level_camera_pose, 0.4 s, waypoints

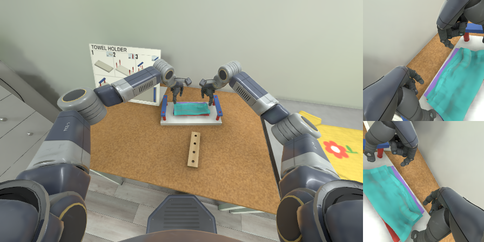R 144 477 531, 4 99 -10, -37 11 92, 43, tips 15 7 124, 15 86 126, 6 44 74, -10 40 66, -21 39 59. L -21 476 546, -3 100 -8, -40 -9 -91, 43, tips 15 -7 124, 15 -86 126, 6 -44 74, -10 -40 66, -21 -39 60. Base. Head 0 52. Camera 1373, 0 79 62, 100 0 0
R536619383504599490463511592043t500500500i500500500m500500500r500500500l500500500 L495619386497600492460491409043t500500500i500500500m500500500r500500500l500500500 B500500500 E500500

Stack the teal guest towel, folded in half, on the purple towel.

R538622378512597477455526586042i500499500 Lm499500500
